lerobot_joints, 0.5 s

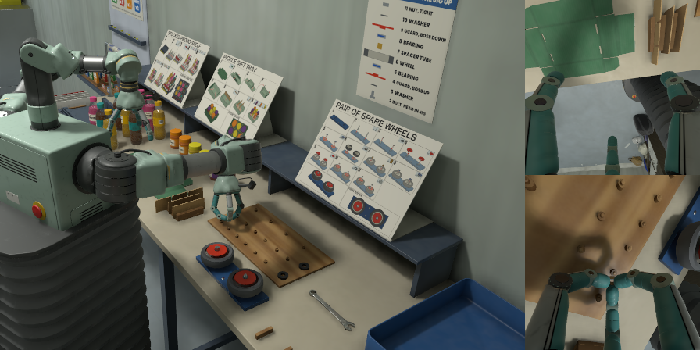R joints 85 23 -107 78 -125 117 31, 494 -209 29, -30 -30 -90, -93 30 21, 7, tips 0 -13 133, 10 5 133, -10 5 133. L joints 108 40 -95 105 -113 114 -63, 479 194 249, 0 0 -100, 0 -100 0, 142, tips 0 82 147, 71 -41 147, -71 -41 147. Torso joints 412. Base. Camera -640 -1026 923, 76 46 -46, 54 -84 4
{"right_j1.pos": 85.1, "right_j2.pos": 23.4, "right_j3.pos": -107.3, "right_j4.pos": 77.6, "right_j5.pos": -125.3, "right_j6.pos": 116.6, "right_j7.pos": 31.1, "right_grip.pos": 5, "right_thumb_x.pos": 0.0, "right_thumb_y.pos": -12.5, "right_thumb_z.pos": 132.8, "right_index_x.pos": 9.7, "right_index_y.pos": 5.4, "right_index_z.pos": 133.1, "right_middle_x.pos": -9.8, "right_middle_y.pos": 5.3, "right_middle_z.pos": 133.4, "left_j1.pos": 107.6, "left_j2.pos": 40.1, "left_j3.pos": -94.8, "left_j4.pos": 104.5, "left_j5.pos": -113.0, "left_j6.pos": 113.8, "left_j7.pos": -63.3, "left_grip.pos": 100, "left_thumb_x.pos": 0.0, "left_thumb_y.pos": 82.0, "left_thumb_z.pos": 146.6, "left_index_x.pos": 71.1, "left_index_y.pos": -41.0, "left_index_z.pos": 146.5, "left_middle_x.pos": -71.1, "left_middle_y.pos": -41.0, "left_middle_z.pos": 146.5, "t1.pos": 411.9, "forward.pos": 0.0, "left.pos": 0.0, "turn_left.pos": 0.0}

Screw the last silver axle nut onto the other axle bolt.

{"right_j1.pos": 81.4, "right_j2.pos": 38.9, "right_j3.pos": -95.2, "right_j4.pos": 98.6, "right_j5.pos": -129.0, "right_j6.pos": 101.3, "right_j7.pos": 42.7, "right_grip.pos": 0, "right_thumb_x.pos": 0.0, "right_thumb_y.pos": -8.1, "right_thumb_z.pos": 129.5, "right_index_x.pos": 2.8, "right_index_y.pos": 1.6, "right_index_z.pos": 128.3, "right_middle_x.pos": -2.8, "right_middle_y.pos": 1.6, "right_middle_z.pos": 128.5, "left_j1.pos": 107.6, "left_j2.pos": 40.1, "left_j3.pos": -94.8, "left_j4.pos": 104.4, "left_j5.pos": -113.0, "left_j6.pos": 113.8, "left_j7.pos": -63.4, "left_grip.pos": 100, "left_thumb_x.pos": 0.0, "left_thumb_y.pos": 82.0, "left_thumb_z.pos": 146.6, "left_index_x.pos": 71.1, "left_index_y.pos": -41.0, "left_index_z.pos": 146.5, "left_middle_x.pos": -71.1, "left_middle_y.pos": -41.0, "left_middle_z.pos": 146.5, "t1.pos": 411.8, "forward.pos": 0.1, "left.pos": 0.0, "turn_left.pos": 0.0}
